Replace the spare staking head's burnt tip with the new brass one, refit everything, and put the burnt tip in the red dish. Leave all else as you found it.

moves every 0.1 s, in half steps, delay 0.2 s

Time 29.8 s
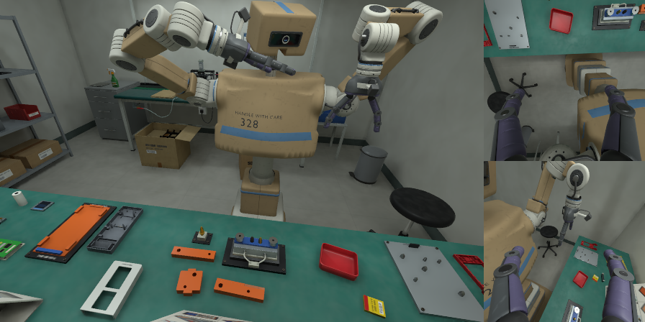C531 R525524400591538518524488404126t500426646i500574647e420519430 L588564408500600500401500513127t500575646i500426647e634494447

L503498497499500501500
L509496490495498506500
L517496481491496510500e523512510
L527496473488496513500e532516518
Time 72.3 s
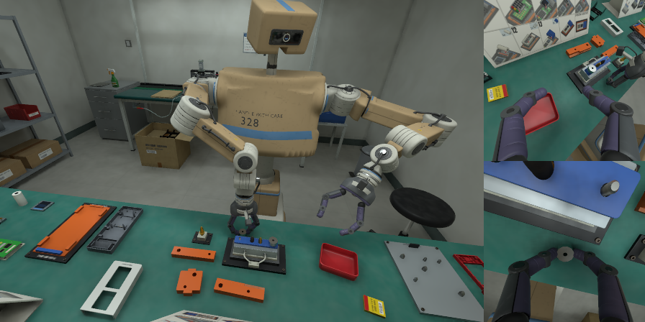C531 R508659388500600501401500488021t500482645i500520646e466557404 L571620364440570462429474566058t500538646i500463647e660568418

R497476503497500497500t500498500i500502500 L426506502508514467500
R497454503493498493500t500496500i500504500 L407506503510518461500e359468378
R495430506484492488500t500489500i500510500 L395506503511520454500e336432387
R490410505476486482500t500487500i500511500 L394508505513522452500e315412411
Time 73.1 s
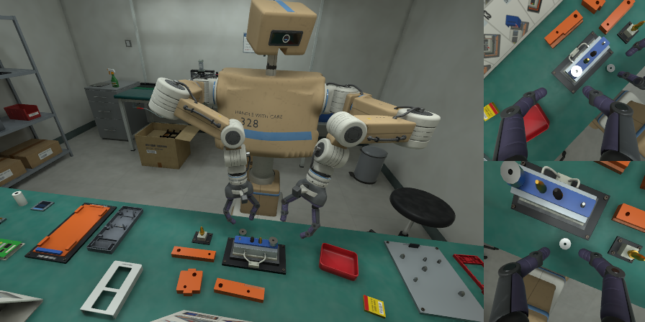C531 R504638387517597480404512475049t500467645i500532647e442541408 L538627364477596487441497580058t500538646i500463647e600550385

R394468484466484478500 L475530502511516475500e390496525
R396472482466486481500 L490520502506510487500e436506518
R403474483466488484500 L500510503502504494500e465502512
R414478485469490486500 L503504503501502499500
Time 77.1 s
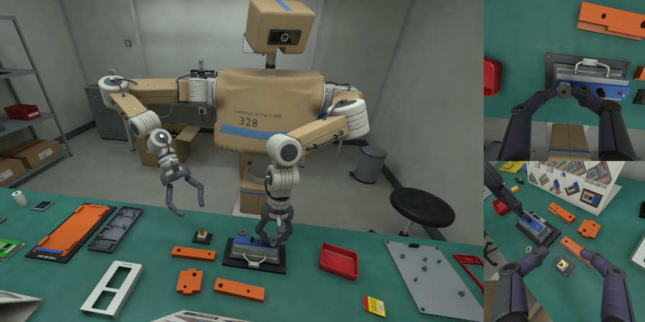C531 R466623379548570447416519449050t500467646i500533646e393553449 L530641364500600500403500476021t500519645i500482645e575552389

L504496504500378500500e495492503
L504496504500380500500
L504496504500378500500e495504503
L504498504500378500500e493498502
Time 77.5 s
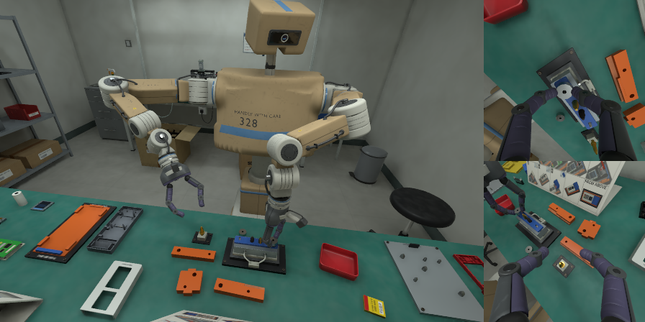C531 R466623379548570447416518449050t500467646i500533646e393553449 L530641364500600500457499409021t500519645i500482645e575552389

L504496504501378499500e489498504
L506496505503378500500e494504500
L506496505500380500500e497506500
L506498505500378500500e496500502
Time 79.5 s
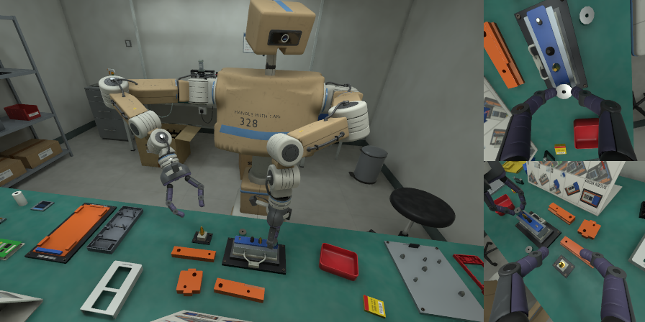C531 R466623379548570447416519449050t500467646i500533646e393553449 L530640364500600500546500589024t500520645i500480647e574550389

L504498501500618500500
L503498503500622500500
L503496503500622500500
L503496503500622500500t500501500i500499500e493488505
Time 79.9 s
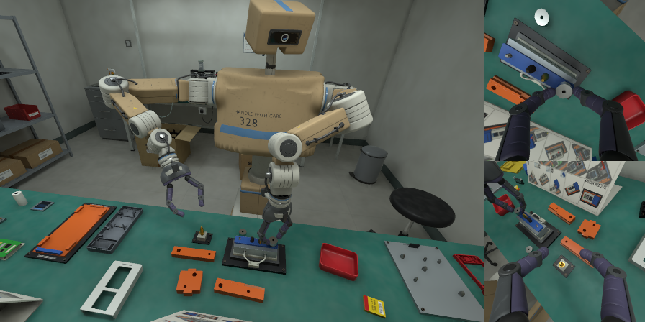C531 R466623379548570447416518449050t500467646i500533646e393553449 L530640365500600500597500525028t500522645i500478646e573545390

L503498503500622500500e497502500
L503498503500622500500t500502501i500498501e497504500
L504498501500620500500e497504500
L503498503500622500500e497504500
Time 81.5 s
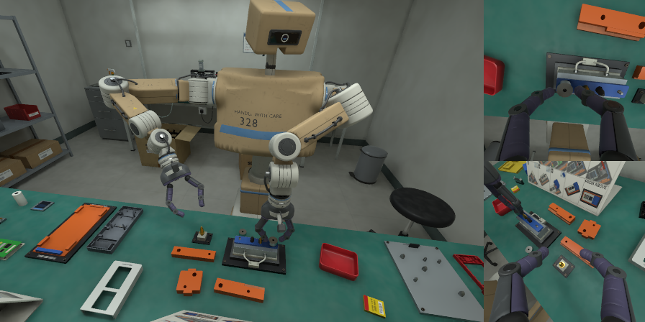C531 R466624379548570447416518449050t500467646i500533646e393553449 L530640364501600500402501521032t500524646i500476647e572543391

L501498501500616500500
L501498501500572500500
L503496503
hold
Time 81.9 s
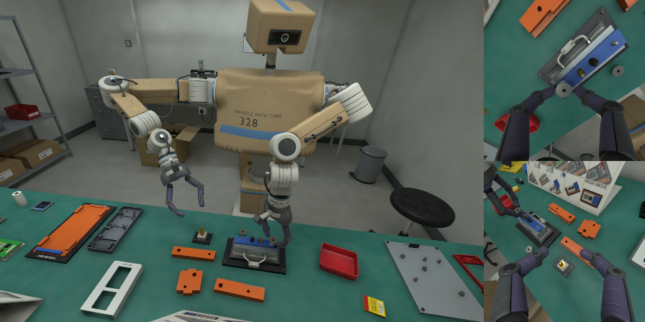C531 R466624379548570447416518449050t500467646i500533646e393553449 L530640364501600500449501586032t500524646i500476647e572542392

L503498503501500501500
hold
hold
L504502501t500495500i500505500
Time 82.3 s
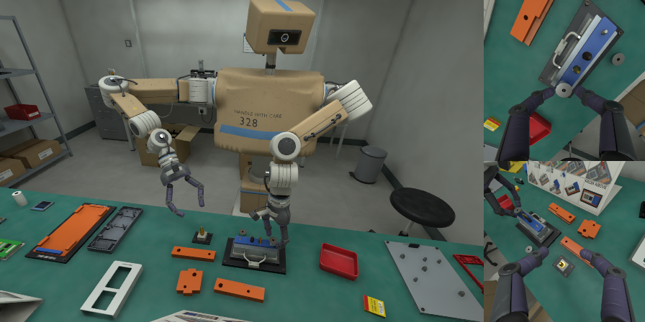C531 R466624379548570447416518449050t500467646i500533646e393553449 L530640365500600500453500588032t500524646i500476647e572542392

L504506501499500501500
Lt500499500i500501500
L503500503500490500500t500493498i500509497
L503498503500450500500t500486494i500520492
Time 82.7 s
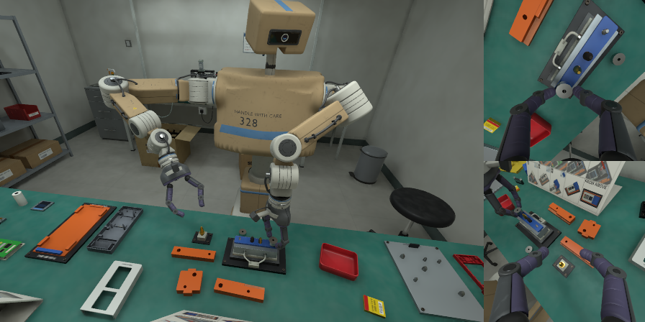C531 R466624379548570447416519449050t500467646i500533646e393553449 L530641364500600500453500588026t500521647i500479647e572542391

L503498503500406500500t500480492i500527488
L504498501500384500500t500482493
L504496501500378500500i500525489
L503496503500380500500i500524490
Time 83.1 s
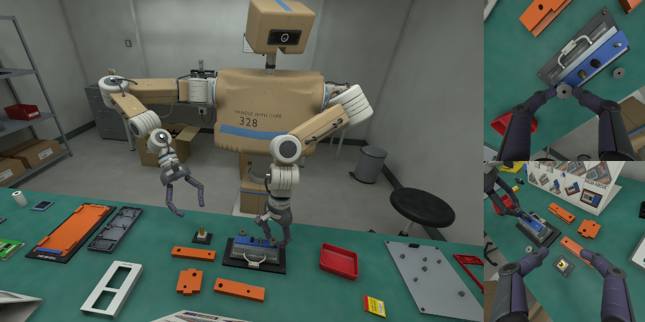C531 R466624379548570447416519449050t500467646i500533646e393553449 L530641364500600500418500557022t500519646i500481646e574546390

L504498501500378500500t500483493i500522490
L504496501500378500500t500484494i500521492
L504496501500382500500i500520492e497510500
L504498501500380500500t500485494e493498505
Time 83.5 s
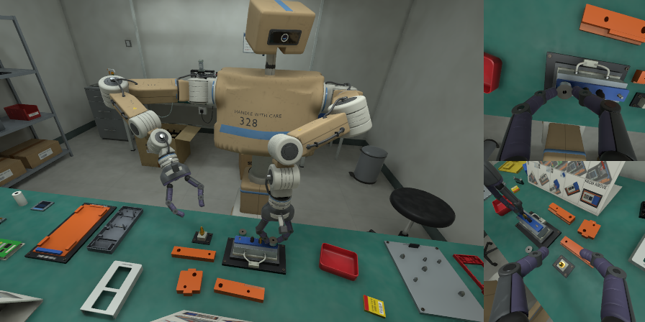C531 R466623379548570447416518449050t500467646i500533646e393553449 L530641364499600500404499471022t500520646i500482646e575552389

L504496501500378500500i500519492e493496505
L506498502500378500500i500519493e495500503
L506498502500380500500e496504502
L506496502501378499500e490504502
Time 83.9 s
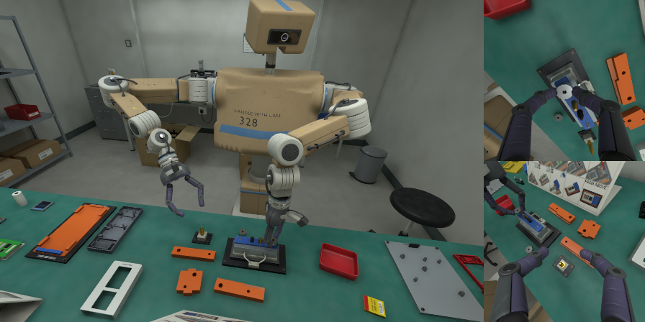C531 R466624379548570447416519449050t500467646i500533646e393553449 L530641364499600499462499408022t500519646i500482646e575551389

L506496502501380499500e489502504
L506498502500380500500t500486495e494502500
L506498505500378500500t500487495e496498499
L506496505500378500500i500519493e495500503
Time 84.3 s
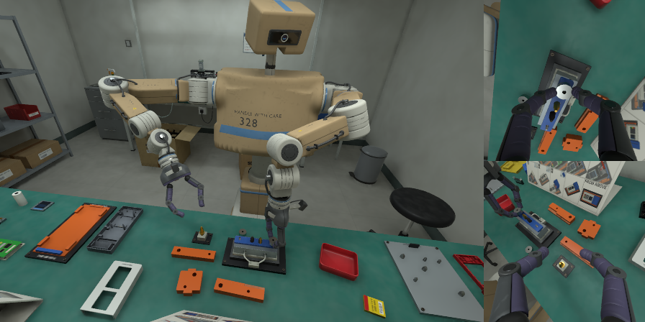C531 R466623379548570447416519449050t500467646i500533646e393553449 L530641364500600500548500412022t500519646i500481646e575551389

L504496504500382500500t500488496i500518493e493500502
L504498504501380501500e496502502
L504498504501380501500t500489496i500517493e496502499
L503498505500380500500i500517494e493502502
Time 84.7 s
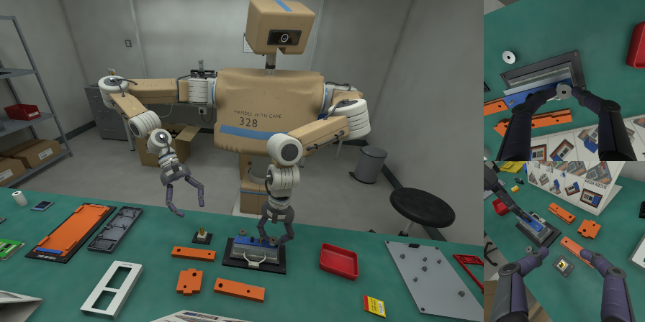C531 R466623379548570447416519449050t500467646i500533646e393553449 L530641364500600499599500484022t500519646i500481646e575551389

L503496505500380500500t500490496i500516494e494500500
L503496505500380500500e494504500
L503498503501386501500e495504503
L502498504501428501500i500517493
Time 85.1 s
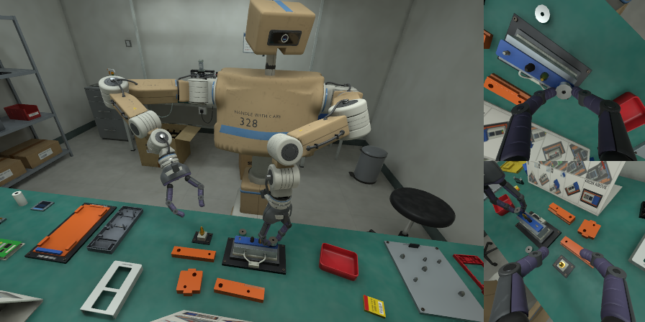C531 R466623379548570447416519449050t500467646i500533646e393553449 L530640364500600499575500566022t500519646i500480646e575551389

L503496503500474500500
Lt500488496i500519493
Lt500487495i500520492
Lt500489496i500516494
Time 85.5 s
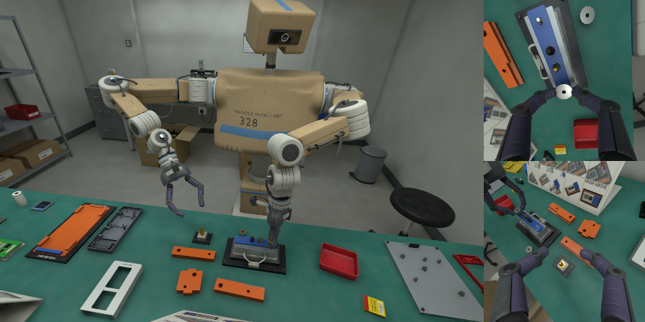C531 R466624379548570447416519449050t500467646i500533646e393553449 L530641364500600500539500592022t500519646i500481646e575552389

L503494503t500496499i500506499
L502490504499508501500t500501500i500499500
L502490504499550501500t500503500i500497500
L503492503500594500500i500497499
L503496503500616500500t500502500
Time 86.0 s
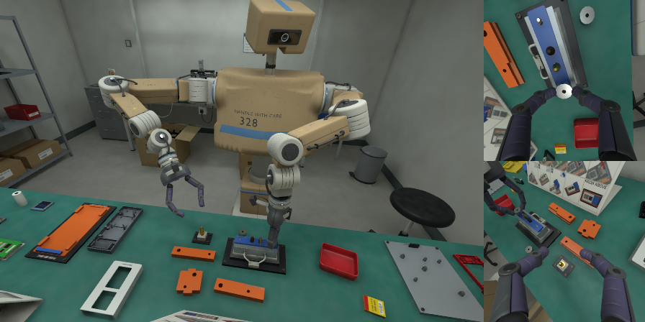C531 R466624379548570447416519449050t500467646i500533646e393553449 L530640364500600499546501589026t500521646i500479647e575550389

L503498503500622500500e486470509
L503498503499624499500t500501500
L503496503499622499500t500501500
L503496503500620500500t500501500i500500501e495494503
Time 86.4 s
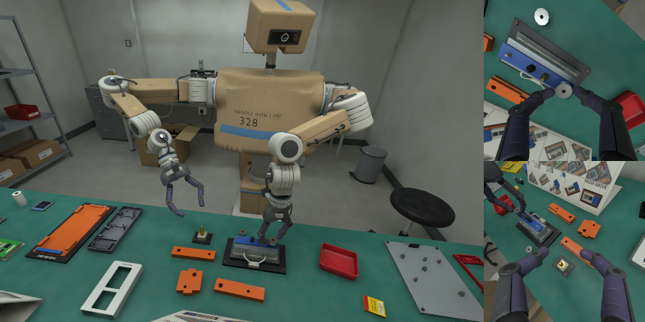C531 R466624379548570447416519449050t500467646i500533646e393553449 L530640364500600500597500524030t500523646i500477646e573544390

L503498503500620500500t500501500e497506500
L503498503500622500500e497506500
L503498503500620500500e497504500
L501496501500622500500e497502500
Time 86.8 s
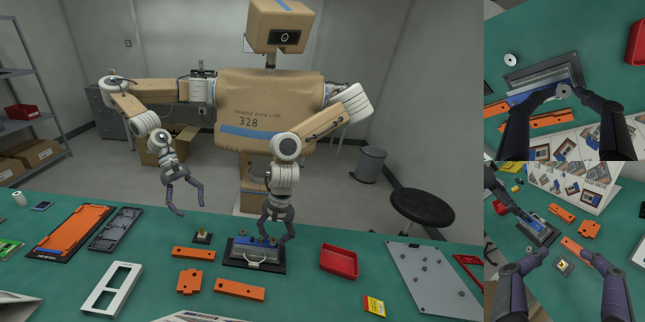C531 R466624379548570447416518449050t500467646i500533646e393553449 L531640364500600499580500440032t500524646i500476647e573543391

L501498501500622500500e493504502
L503498503499622499500e493506502
L503498503499620499500e496500502
L503498503500622500500e496500502
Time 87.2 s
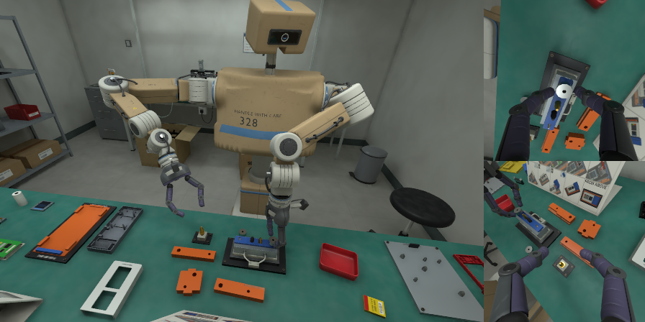C531 R466624379548570447416518449050t500467646i500533646e393553449 L530640364500600500502500400032t500524646i500476647e573543391

L503496503500620500500e496500502
L503496503500622500500e497504500
L503498503500622500500e497504500
L503498503499620501500e497506500
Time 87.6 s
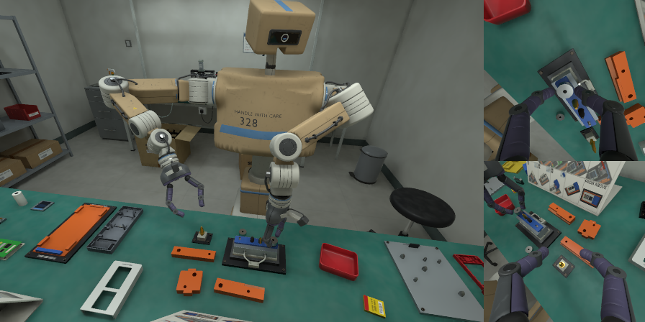C531 R466623379548570447416518449050t500467646i500533646e393553449 L531639364500600500423500436032t500524646i500476647e573543391

L501498501499620501500e497504500
L503498503499620499500e497504500
L503496503499620499500e497504500
L503498503500620500500
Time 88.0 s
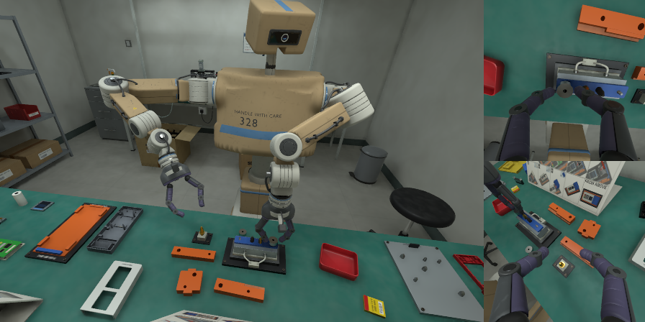C531 R466623379548570447416518449050t500467646i500533646e393553449 L530640364500600500402500520032t500524646i500476647e573543391

L503498503500614500500
L503496503500570500500
L503496503500524500500
hold
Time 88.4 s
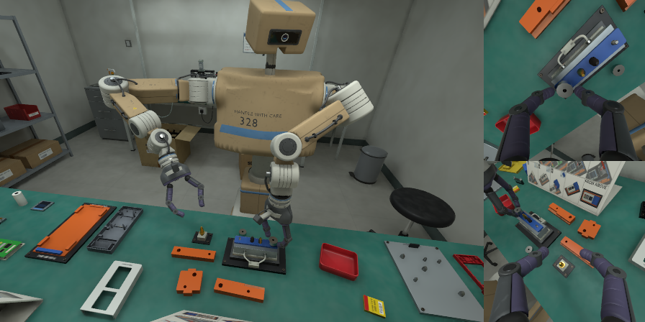C531 R466623379548570447416518449050t500467646i500533646e393553449 L531640364500600499449501586032t500524646i500476647e572541392

hold
L501502501t500495500i500505500
L501506501
L501506501501500501500t500498500i500504499
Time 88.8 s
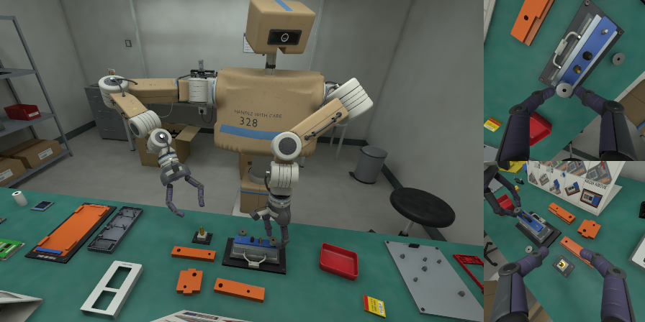C531 R466624379548570447416518449050t500467646i500533646e393553449 L531640364500600500453500588031t500524646i500477647e572541392

L503500503501492501500t500492497i500513495
L503498503500450500500t500485494i500522491
L503498503500406500500t500482493i500525489
L503498503500382500500t500482492i500526488
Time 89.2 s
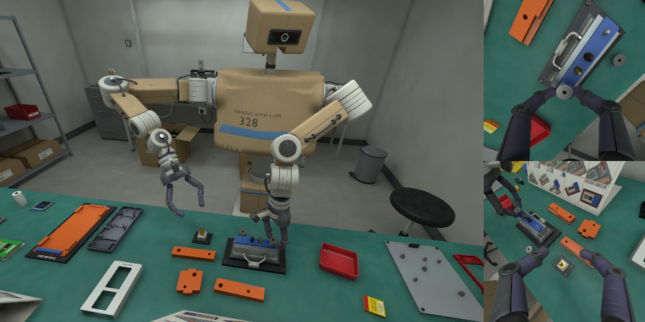C531 R466624379548570447416518449050t500467646i500533646e393553449 L530641364500600500448500585023t500520646i500481646e572543391

L503498503500380500500t500481492i500527488
L503496503500380500500t500482493i500526489
L503496503500380500500
L503498503500378500500
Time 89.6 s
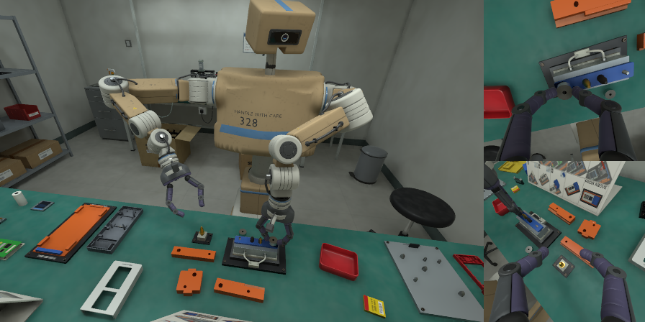C531 R466623379548570447416518449050t500467646i500533646e393553449 L530641364500600500401500517022t500519645i500482646e574548390

L503498503500382500500e497518500
L503498503501380499500t500483494i500524490e490506502
L504498501501380499500e490504502
L503496503500378500500t500484494i500522491e496500499
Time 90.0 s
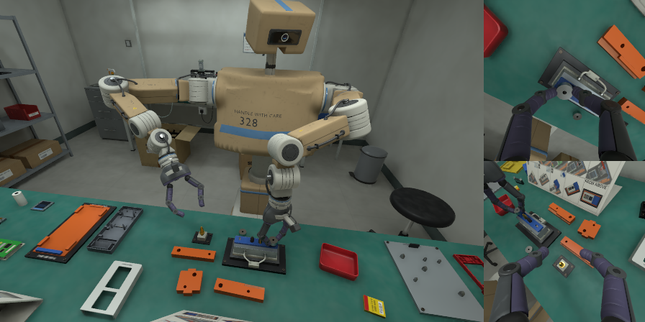C531 R466623379548570447416518449050t500467646i500533646e393553449 L530641364499600500425499433022t500520646i500482646e575551389

L503498503500378500500t500485494i500521491e494502500
L506498502500380500500t500486495i500520492e496502502
L504498504500380500500t500487495i500519492e496500502
L504498504500378500500i500519493e496500502
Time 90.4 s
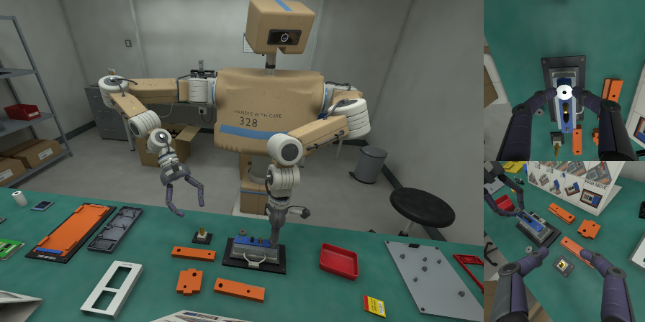C531 R466623379548570447416518449050t500467646i500533646e393553449 L530641364500600500505500400022t500519646i500481646e575551389

L504498504501378501500t500488495i500518493e493504502
Re501502496 L504498504501378501500e496504502
L504498504500380500500e496502502
Re500508500 L504498504501378499500e493504502
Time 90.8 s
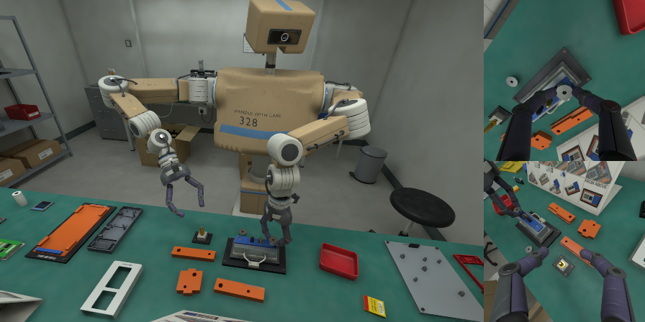C531 R466623379548570447416518449050t500467646i500533646e393552449 L530640364499600500581500442022t500519646i500481646e575551389

L504496504503378500500t500487495i500520492e495504503
L503496503501380501500t500486495i500523491e496500504
L503498503500380500500t500485494i500524490e493502505
L503496503500378500500e495500503
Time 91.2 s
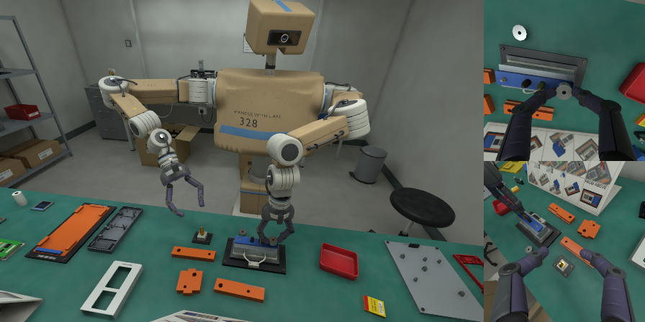C531 R466623379548570447416518449050t500467646i500533646e393553449 L530641364500600500596500528022t500519645i500481646e575551389

L502496504500386500500i500523490
L503498503500430500500
hold
L503496503500496500500
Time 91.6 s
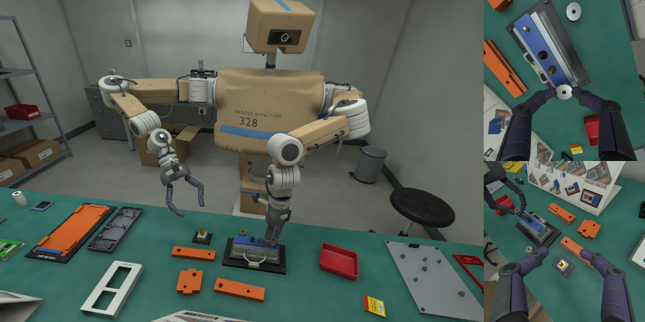C531 R466624379548570447416519449050t500467646i500533646e393553449 L530641364500600500544500590022t500519645i500481646e575553389

hold
Lt500488496i500518493
L503494503t500496499i500506498
L503490503500508500500t500501500i500499500e494486500
L503490503500550500500t500503500i500497500e493474502
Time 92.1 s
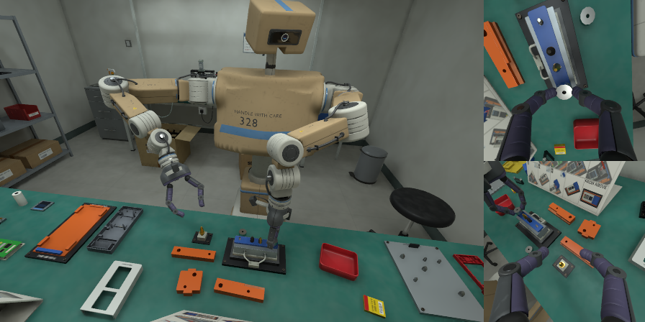C531 R466624379548570447416519449050t500467646i500533646e393553449 L530641364500600500540500592022t500519646i500481646e575553389

L503492503499594501500e496476504
L503496503499618501500
L503498503500620500500i500499500
L502496504500622500500i500499500
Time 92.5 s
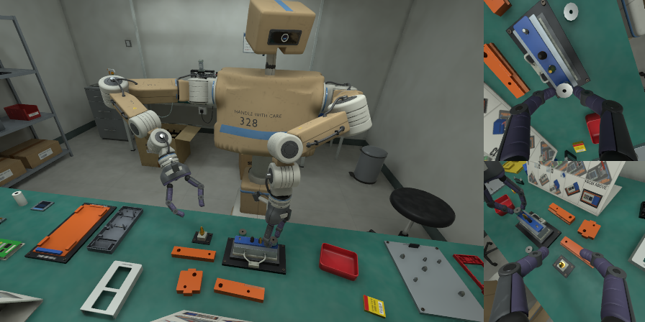C531 R466624379548570447416518449050t500467646i500533646e393553449 L530640364500600500576501564028t500523646i500478646e575548390

L502496504500622500500
L503496503500622500500t500501500i500499500e490490505
L503498503499622501500e497500500
L504498501499620501500t500501500e497504500
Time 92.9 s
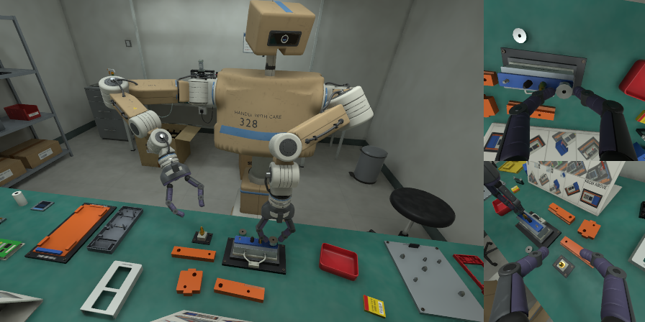C531 R466623379548570447416519449050t500467646i500533646e393553449 L530639364500600500598500479029t500523646i500477646e573544391

L503498503500620500500e493504502
L503498503500620500500e493504502
L503498503499622501500e496500502
L503498503499620501500e496502502
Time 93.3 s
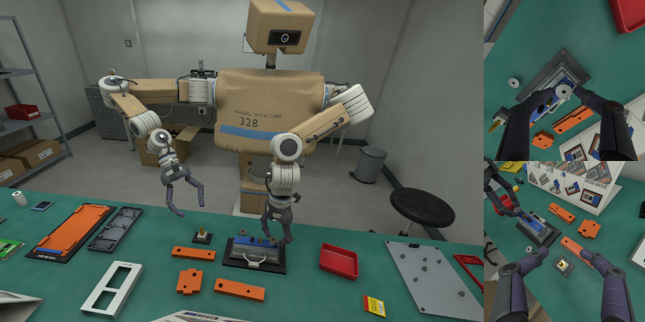C531 R466623379548570447416518449050t500467646i500533646e393553449 L530639364500600500545501411031t500524646i500477646e573544391

L503496503497620500500e492500503
L501496501497622500500e493504502
L501498501500620500500e494508500
L503498503500620500500e497506500
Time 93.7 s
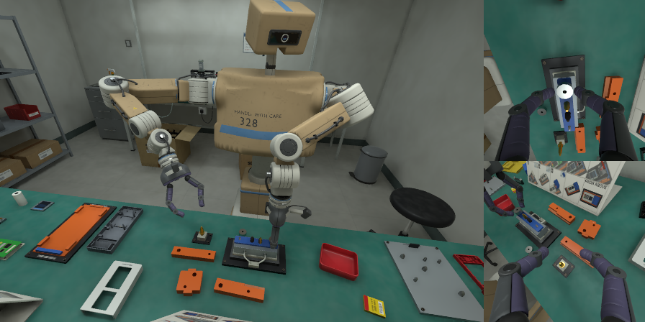C531 R466623379548570447416518449050t500467646i500533646e393553449 L530639364500600500458500409031t500524646i500477646e573543391

L503498503499620501500e497506500
L503498503499622501500e497504500
L503498503500620500500e497502500
L503496503500620500500e496500502
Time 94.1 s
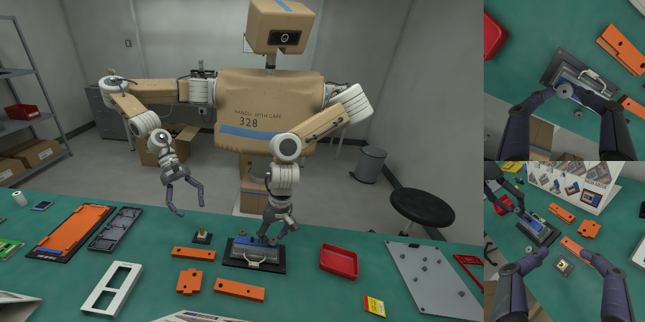C531 R466623379548570447416518449050t500467646i500533646e393553449 L530640364500600500403500476031t500524646i500477646e573544391

L503496503499622501500e496500502
L503498503499620501500e496500502
L503498503499614501500
L503498503500570500500
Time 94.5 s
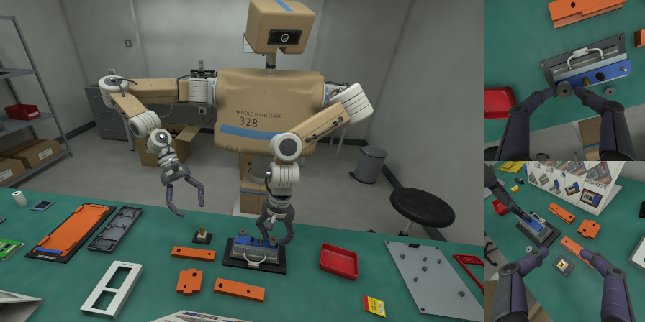C531 R466623379548570447416519449050t500467646i500533646e393553449 L530639364499600500421499561031t500524646i500477646e573543391

L503496503500524500500
L501496501500504500500
hold
hold
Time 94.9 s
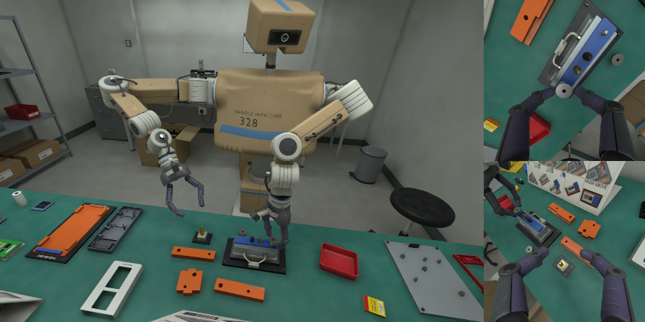C531 R466623379548570447416518449050t500467646i500533646e393553449 L530639364500600500453500588031t500524646i500477646e572541392

L504504504t500496500i500505500
L504508504499500499500
Lt500498500i500501500
L503500503500492500500t500495498i500509497
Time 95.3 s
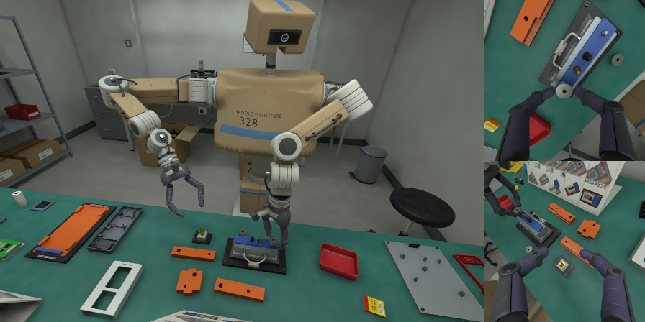C531 R466624379548570447416518449050t500467646i500533646e393553449 L530640364500600500453500588027t500522646i500479647e572542392

L503498503499450501500t500486495i500520492
L503498503499404501500t500479491i500530485
L503498503500384500500i500529486
L503498503500382500500t500479491i500529486
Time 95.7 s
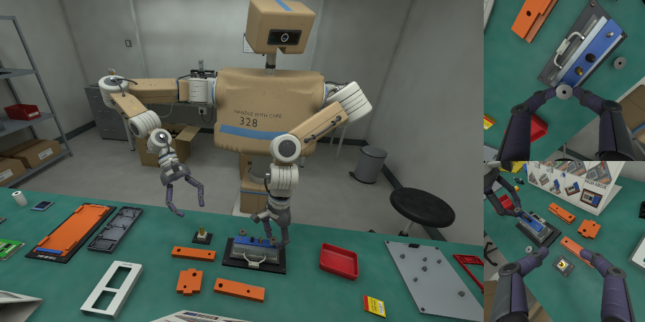C531 R466624379548570447416519449050t500467646i500533646e393553449 L530641364500600499432500574023t500520645i500481646e573544391

L503498503500378500500
L504496501500380500500
L506496502500380500500i500528487
L506498502500378500500e499512499
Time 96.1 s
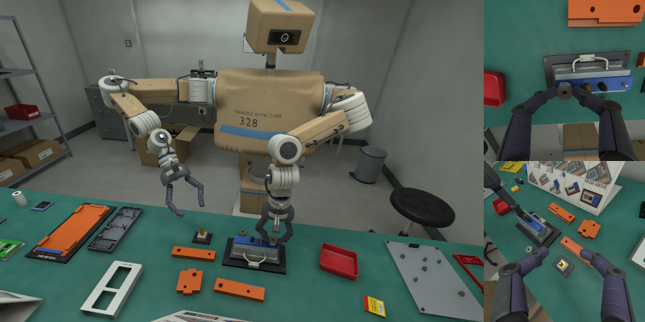C531 R466624379548570447416519449050t500467646i500533646e393553449 L530641364500600500400500494021t500520645i500482645e574550389

L506498502500380500500e496502502
L506496502500380500500e496500502
L506496502500378500500e495500503
L506498502501378499500e489500504
